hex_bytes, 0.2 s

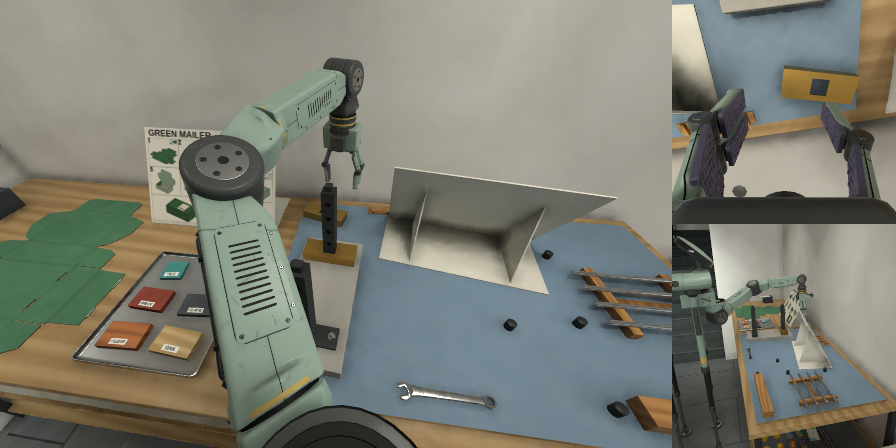R 17 366 613, 1 100 3, -95 0 31, 70. Base. Camera 558, 0 66 75, 100 0 0

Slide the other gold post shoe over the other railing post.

7ED8038707A680F9AA69E800800800
